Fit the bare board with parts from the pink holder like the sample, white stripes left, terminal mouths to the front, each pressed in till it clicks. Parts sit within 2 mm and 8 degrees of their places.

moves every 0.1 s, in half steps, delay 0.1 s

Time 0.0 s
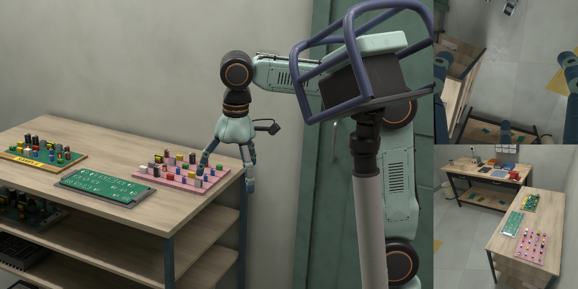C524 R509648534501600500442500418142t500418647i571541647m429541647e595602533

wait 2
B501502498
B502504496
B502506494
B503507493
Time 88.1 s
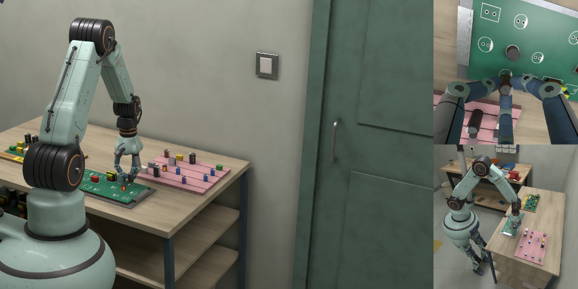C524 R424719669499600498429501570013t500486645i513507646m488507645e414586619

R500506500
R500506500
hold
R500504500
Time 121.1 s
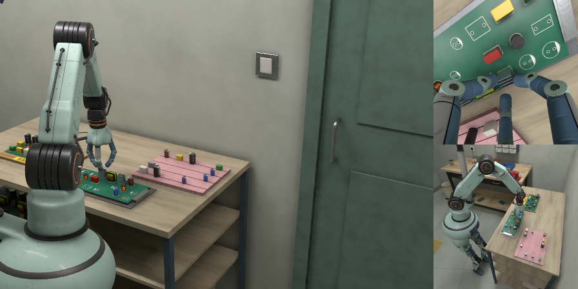C524 R397716684500600500497500600026t500479646i518510646m482510646e400589624

hold
Rt500504500i497499500m504498500
hold
Rm504498500
Rt500504500i497498500m504498500
Ri497498500m504498500
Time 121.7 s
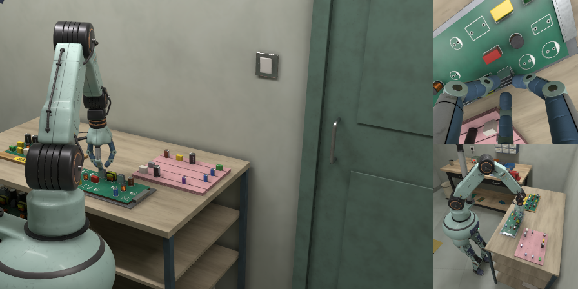C524 R397716684500600500497500600018t500483646i515509646m486508646e400589624

Rt500504500i497498500m504498500
Rt500504500i497498500m504497500
Ri497498500m504497500
Rt500504501i497498501m504497500
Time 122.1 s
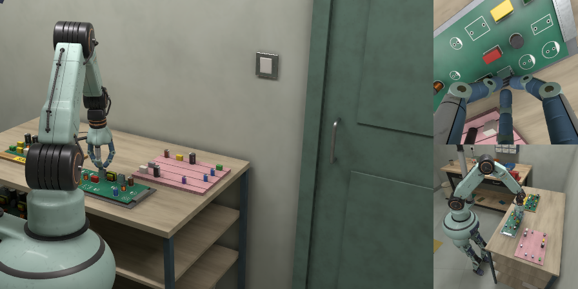C524 R397716684500600500497500600010t500488646i512507646m489506647e400589624

Rt500504501i496498501m505498500
Rt500504500i496498500m505498500
Rt500505500i495497500m504498500
R502502501t500503499i497498499m503498499
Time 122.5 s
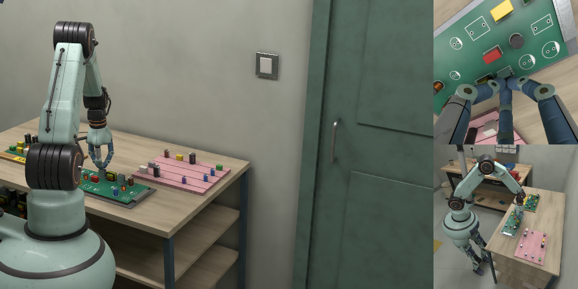C524 R397716684500600500497500600001t500492647i509505647m494504647e400589624

R502506501t500505497i494497496m506496496
R500512500t500506497i493496496m507495496
R500520500
R498526499
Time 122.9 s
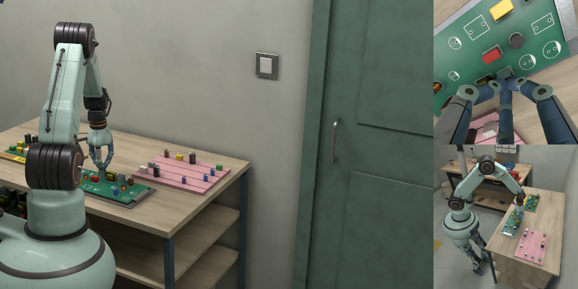C524 R397717684500600500497500600000t500493647i507504647m495504647e400590625

R498534499t500508496i490495495m510494494
R501538498t500511495i487493493m513492492
hold
R500532500i487493493
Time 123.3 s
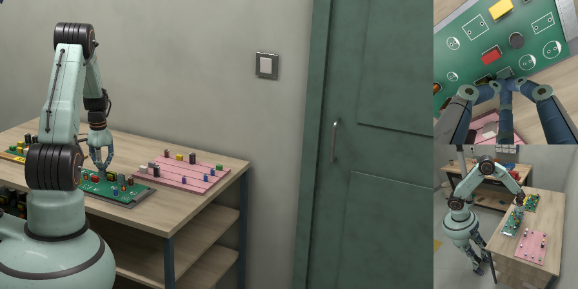C524 R397717684500600501497499600000t500494647i507504647m495504647e400590626

R500520500
R500508500
R498498499
R500488500
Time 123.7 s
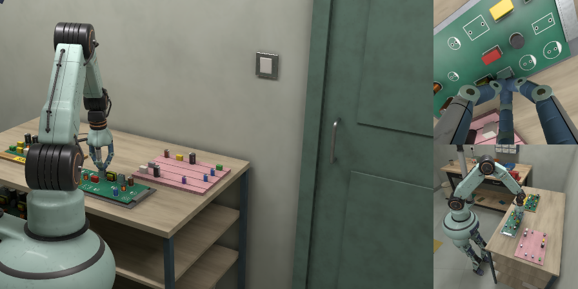C524 R397717684500600500497500600000t500494647i506504647m495504647e400590625

R500480500
R501482498
hold
hold
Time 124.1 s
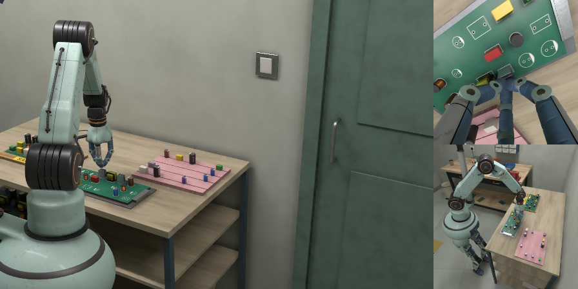C524 R397714684500600500497500600000t500494647i506504647m495504647e400588623

hold
R503488502500498500500t500508495i490494493m511493493
R511476502500496500500t500498498i500499497m501499497
R531474501500486500500t500486499i511506499m489506499
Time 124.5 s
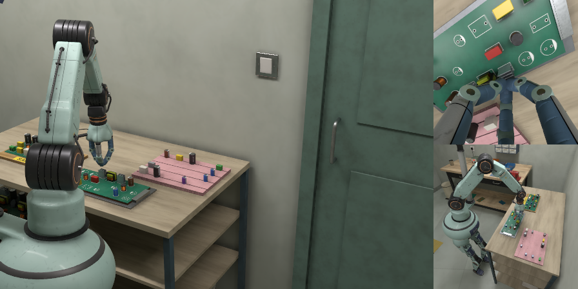C524 R398711684500600500496500600000t500493647i507504647m494504647e400587622

R551478503500476500500t500483500i514508500m485509500
R563482506500470500500m486508501
R568488507498466499500m492504501
R569494505498464499500m497501500
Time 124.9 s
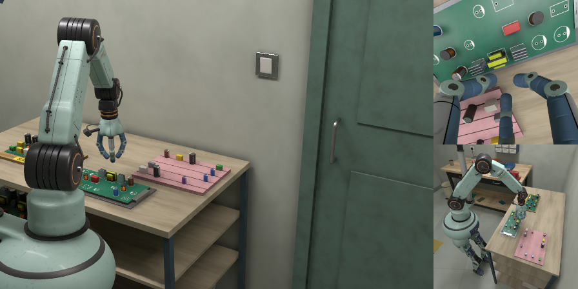C524 R409707685500600500478500598029t500477647i519511646m481511647e404586621

R570498506500464500500
R570500506500466500500
R568500507498466499500
R569500508500464500500
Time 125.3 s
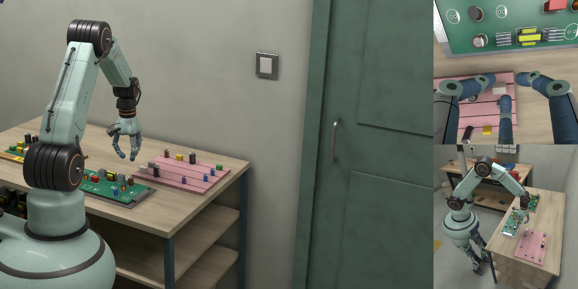C524 R424707686499600499453500588032t500476647i521512647m480512647e411587621

R569502505500464500500
R566504505501468498500
R563504506499470497500
R550506504498480499500
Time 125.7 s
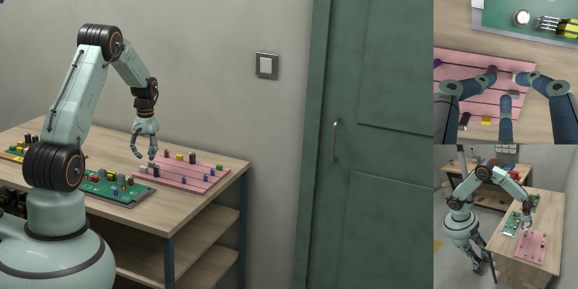C524 R441708688500600499430501571032t500476647i521512647m480512647e419591623

R534506503500492500500
hold
R503502499
hold
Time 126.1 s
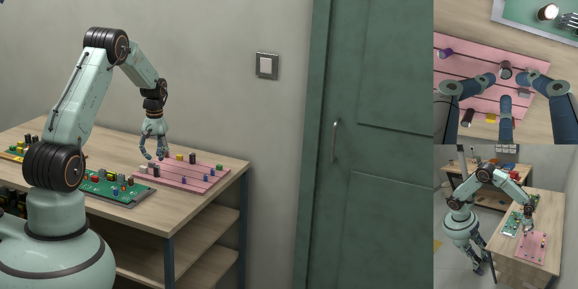C524 R445708688500600499427500568032t500476647i521512647m480512647e422593623

hold
R500512500
R501526498501500498500
R503534499
R500534500
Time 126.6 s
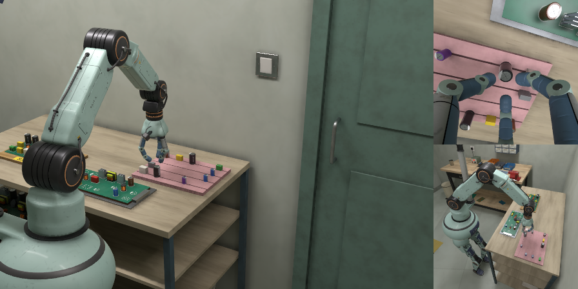C524 R445711688500600499427501568032t500476647i521512647m480512647e422594624

R500532500
R500528500
R500520500
R500512500t500505500i496498500m504497500
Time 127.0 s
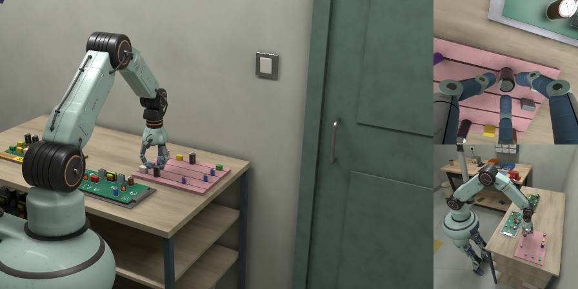C524 R445718688500600499427501568032t500476647i521512647m480512647e423597627

hold
Rt500505500i496498500m504498500
R500500500t500505500i495498500m505498500
Rt500505500i495498500m505498500
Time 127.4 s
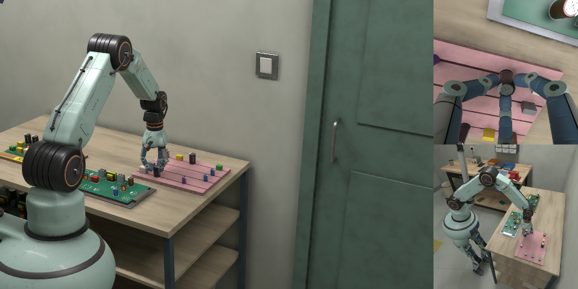C524 R445720688500600499427501569023t500481647i518510647m483509647e423598627

Rt500504498i494497497m506497497
Rt500514493i482489489m518490489
Rt500523486i472483479m528484479
R500498500t500525485i469482476m531482476
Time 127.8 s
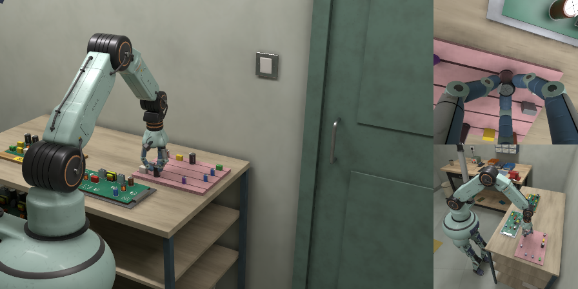C524 R445720688500600499427501569018t500484646i516509646m485508646e423598627

R500488500
R500472500
R500450500
R496436499500504500500
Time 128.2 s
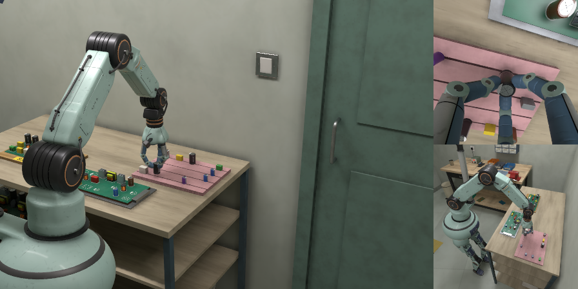C524 R445715688500600499427501569018t500484646i515509646m485508646e423597626

R474444500500526500500
R454462501500554500500
R446478502500572500500
R447490501499584502500
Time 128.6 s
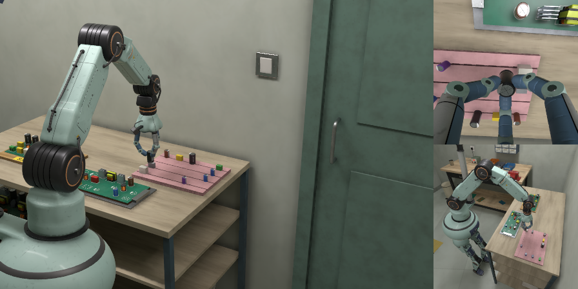C524 R437704688501600499455501589018t500484646i515509646m485508646e417589621

R448494502499588502500
R448496502500588500500
R447498501500590500500
R448498499500590500500
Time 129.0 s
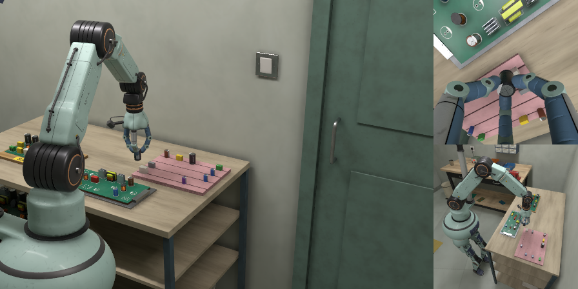C524 R427703689500600499512501599018t500484646i515509646m485508646e413588621

R448498502500590500500
R450500503502588501500
R448500502502588501500
R450500500500588500500
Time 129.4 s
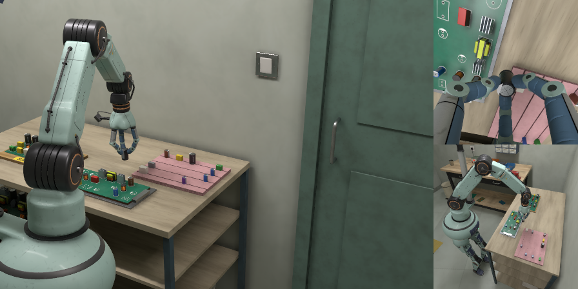C524 R416703689500600499572500569018t500484646i515509646m485508646e408587621

R450502500500588500500
R447502501500588500500i469484478m531484477
R448502502500588500500
R450504500500590500500
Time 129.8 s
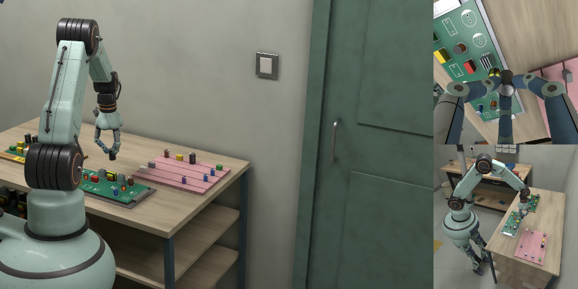C524 R403704689500600499600500502018t500485646i515509646m485508646e402586621

R450506500500590500500
R450510500502586501500
R448518502502574501500
R451526501499558502500
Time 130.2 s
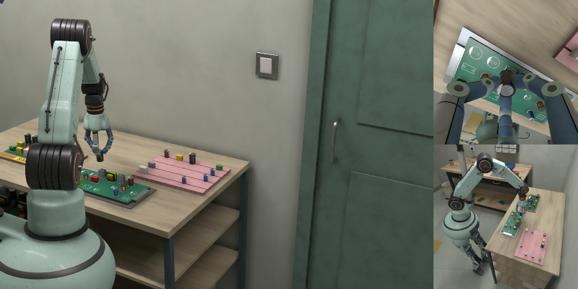C524 R393705689500600499585500447018t500485646i515509646m485508646e398587622

R470530502499532502500
R490530501500512500500
R500518500
hold
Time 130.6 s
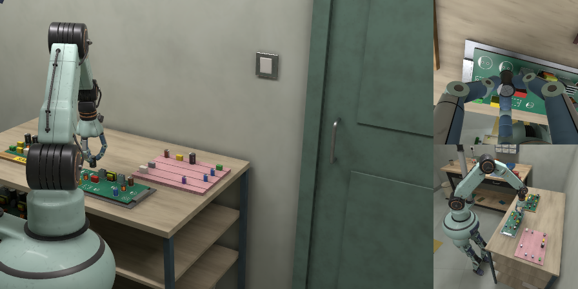C524 R388712689500600498572499430018t500485646i515509646m485508646e395590626

hold
R500510500502496501500
R497522501502492501500
R497524501
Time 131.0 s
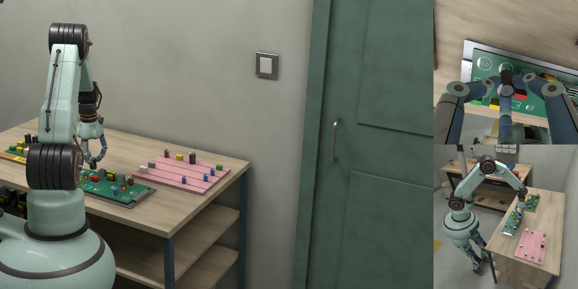C524 R387714689499600499574500433018t500485646i515509646m485508646e395591627

R500518500
R500514500
R500510500
R500506500
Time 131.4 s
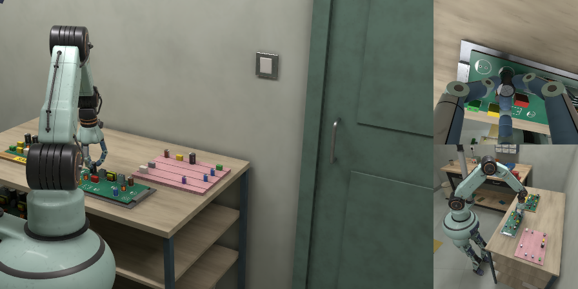C524 R387717689499600499574500433018t500485646i515509646m485508646e395593628

R500504500
R500506500t500523486i469483477m532484476
R500506500
hold
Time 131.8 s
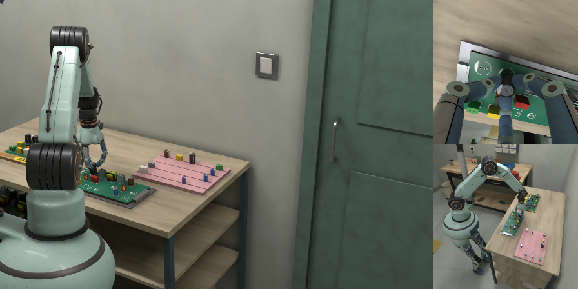C524 R387718689499600499574500433018t500485645i515509646m485508646e395593628

hold
R500508500
R500512500
R500516500
R500522500
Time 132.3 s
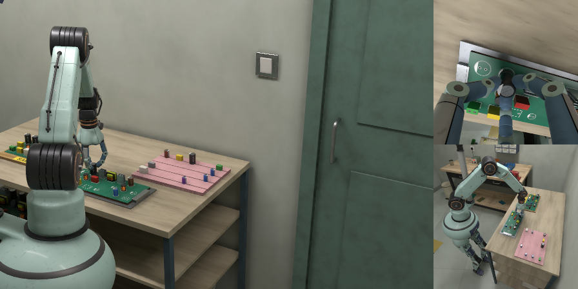C524 R387718689499600500574500433017t500485645i515509646m485509646e395593629

R500526500
R500526500i470482477m530483477
hold
hold
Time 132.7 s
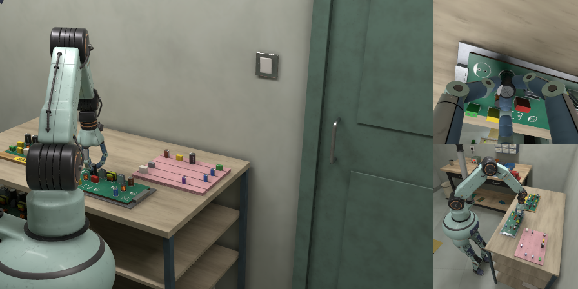C524 R387720689499600500574501433017t500485645i515509645m485508645e395594629

R500516500
R500506500
R500502500
R500498500
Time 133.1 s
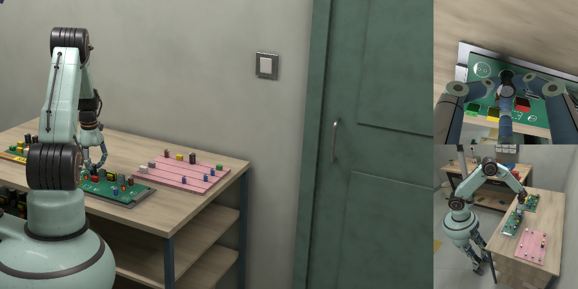C524 R387719689499600499574500433017t500485645i515509645m485508645e395594629

hold
R500498500
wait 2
Rt500512494i484491491m517491491
Rt500499500i499500500m501500500
Rt500498500i502501500m498501500
Rt500496500i503502500m497502500
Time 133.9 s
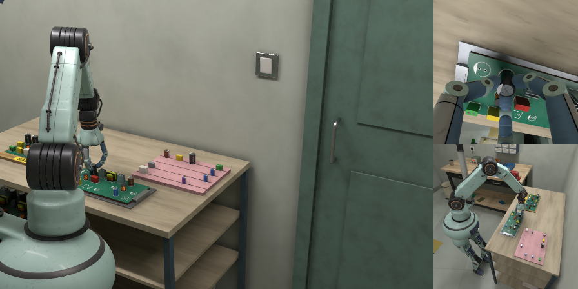C524 R387719689499600499574500433021t500483646i517510646m484509646e395594629

hold
hold
Rt500498500m499501500
Rt500497500i501501500m498501500
R500494500t500497501
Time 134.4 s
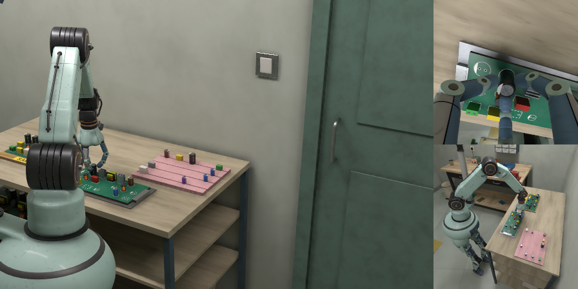C524 R387719689499600499574500433027t500479646i519511646m481511646e395594629

R501480498i501501501
R512464501t500501500i498498499m503498499
R532452502t500510496i487492494m514492494
R560456507500498500500t500505498i495497498m505497498
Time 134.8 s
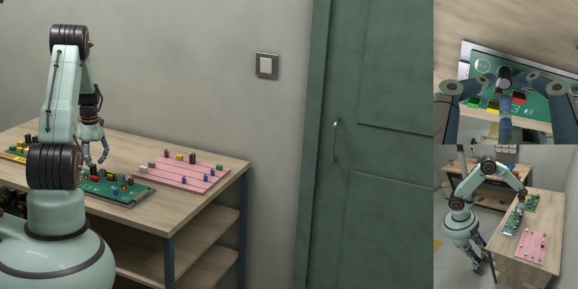C524 R390712690499600499574500433023t500480645i516509645m484509645e397590626

R590472509500494500500t500512495i485492493m514492493
R608486511498494499500t500499501i501501501m499501501
R611492514499494497500t500506498i492495496m509495496
R610496511501492498500t500492504i510506505m490506505
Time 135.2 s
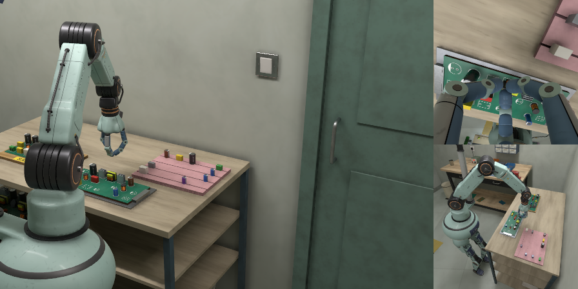C524 R412708692499600499577500436007t500486643i509505642m492505642e406590625

R612498512501492498500i509505505m491506505
R612500512501492498500m490506505
R609500513501492498500
R609502513501492498500
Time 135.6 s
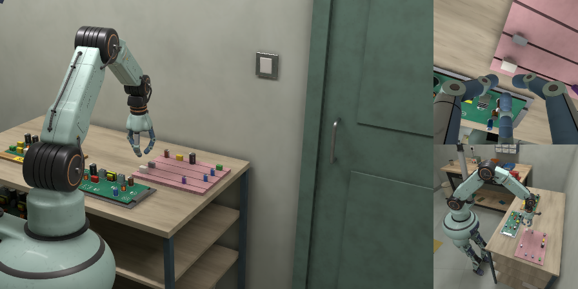C524 R437707695499600500581500441024t500480646i517510646m483510646e418594626

R609500513501494498500
R610500511499494497500
R610500511499492497500
R609500513501492498500
